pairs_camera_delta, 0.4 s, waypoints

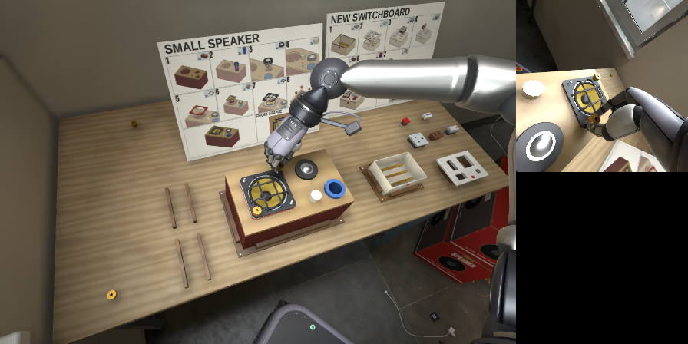R 47 -15 569, -9 52 85, -76 52 -40, 7, tips 13 24 104, 13 50 106, 5 37 55, -8 35 49. Base. Camera 630, 9 -52 -85

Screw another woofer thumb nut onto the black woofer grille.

position x=+0 y=+1 z=+2 rotation rx=-0.1 ry=+0.0 rz=+0.0 grip=-7 thumb thumb_x=+0 thumb_y=+4 thumb_z=-1 index index_x=+0 index_y=-4 index_z=-1 middle middle_x=+0 middle_y=+0 middle_z=+3 ring ring_x=+0 ring_y=-1 ring_z=+3 | base forward=+0 left=+0 turn_left=+0.0
